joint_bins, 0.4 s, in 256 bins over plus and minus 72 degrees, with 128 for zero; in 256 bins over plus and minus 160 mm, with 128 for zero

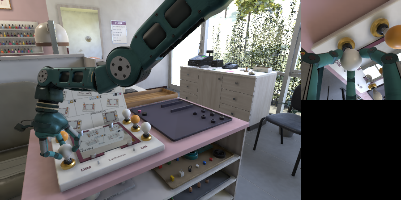R joints -18 42 46 25 -87 92, 566 165 94, 6 -25 -97, 24 -93 26, 38, tips 0 -26 152, 24 14 152, -24 14 152. Torso joints 837. Base. Camera 21 375 427, 60 -74 -30, -78 -62 -2

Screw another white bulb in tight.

128 127 131 122 145 170 40 128 128 128 128 129 128 128 128 128 128 128 128 128
